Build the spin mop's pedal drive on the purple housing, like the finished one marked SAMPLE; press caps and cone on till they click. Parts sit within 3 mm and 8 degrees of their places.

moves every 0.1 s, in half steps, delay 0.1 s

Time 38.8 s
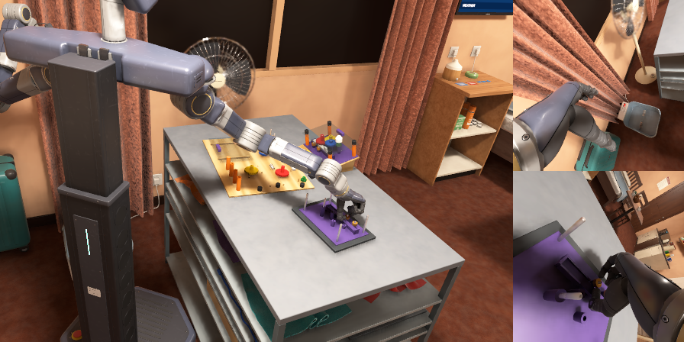C531 R607724554515597479580500560012t518527606i518566608m507544572r490542562l479539558e515667584 L321650664500600500472500404096t515512623i521394624m504394625r487393622l472396602e303654587

Rm500500501r500500502l500500501
hold
R500496497r500499501
R500482497m500500501r500499501
R499468498
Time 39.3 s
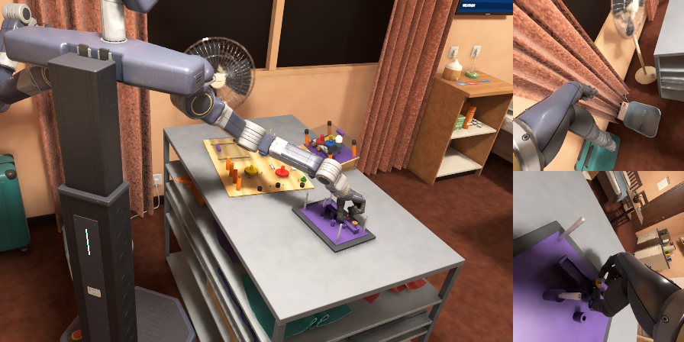C531 R608723554515597479580500560012t518527606i518566608m507544574r490541565l478539559e515667584 L321650664500600500472500404096t515512623i521394624m504394625r487393622l472396602e303654587

R500460500r500499501
R499460498
R499474498
hold
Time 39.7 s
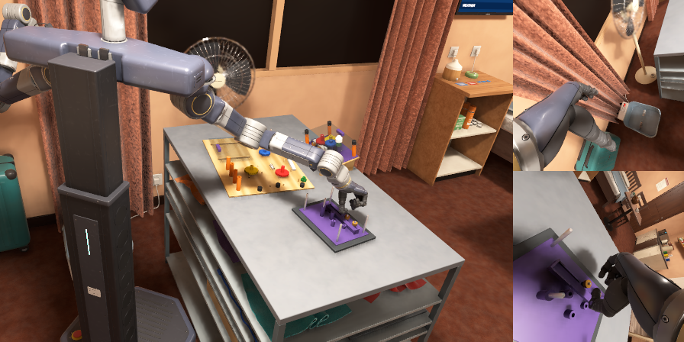C531 R607715554515597479580500560012t518527606i518566608m507544574r490540566l478539559e516665585 L321650664500600500472500404096t515512623i521394624m504394625r487393622l472396602e303654587

R500498497
hold
Ri499501500
Rt500497504i498505505
Rt500487514i497516515
Rt500475518i498530516
